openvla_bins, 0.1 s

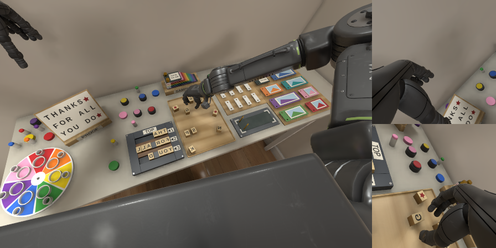R 26 -86 625, 0 49 87, -82 -49 28, 32, tips 13 17 105, 20 61 105, 5 62 105, -8 34 55, -18 33 50. L -346 -167 314, 0 48 88, 22 86 -47, 81, tips 13 10 103, 18 -89 104, 3 -90 105, -11 -90 102, -24 -88 86. Base. Head -13 61. Camera 590, 0 -48 -88

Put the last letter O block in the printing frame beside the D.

133 124 133 128 126 123 101 128 128 128 128 128 128 128 128 128 128 128 128 128 128 128 128 128 128 128 128 128 255 128 128 128 128 128 128 128 128 128 128 128 128 128 128 128 128 128 128 128 128
